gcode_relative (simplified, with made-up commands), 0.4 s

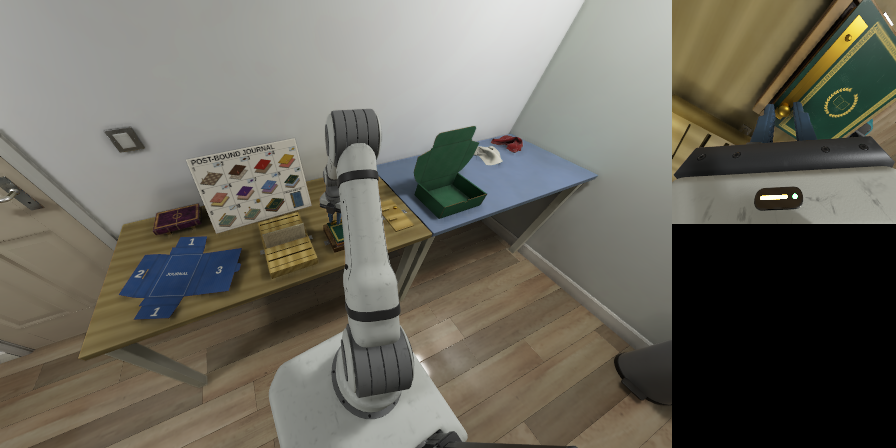R 595 -184 77, 0 0 -100, -77 -64 0, 23. Base. Camera -5 114 758, 61 -31 -73, -45 -89 0

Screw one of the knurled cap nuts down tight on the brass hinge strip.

G91 G1 X0.1 Y-0.4 Z0.4 A0.3 B0.0 C14.4 S0.5
